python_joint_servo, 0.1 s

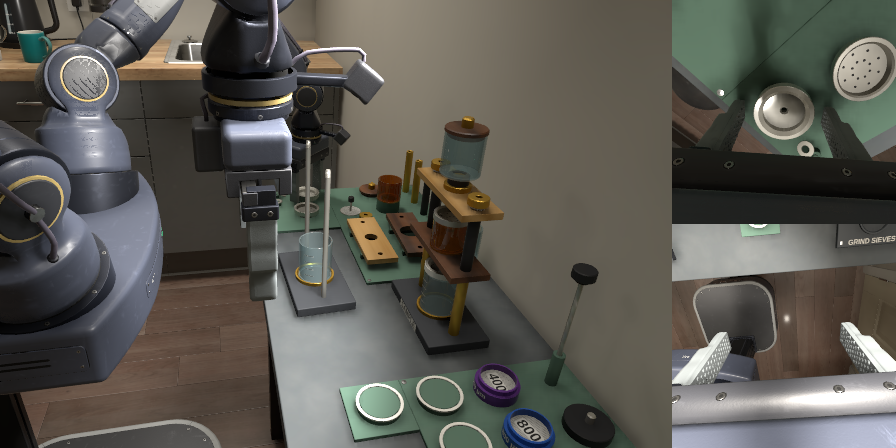R joints -46 -13 -48 118 -31 73 9, 303 -320 272, 0 0 -100, 0 -100 0, 110. L joints 24 45 6 97 -40 38 -34, 466 337 19, 0 0 -100, -72 -70 0, 76. Torso joints 531. Base. Camera 276 -710 503, 22 86 -47, 97 -22 4
right.servo_j([-0.805, -0.231, -0.835, 2.060, -0.547, 1.279, 0.155])
right.gripper.move(0.110)
left.servo_j([0.424, 0.779, 0.111, 1.697, -0.697, 0.664, -0.593])
left.gripper.move(0.076)
torso.move(0.531)
base.move(0.000, 0.000, 0.000)

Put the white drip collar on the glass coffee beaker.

left.servo_j([0.425, 0.780, 0.111, 1.694, -0.696, 0.666, -0.594])
left.gripper.move(0.053)
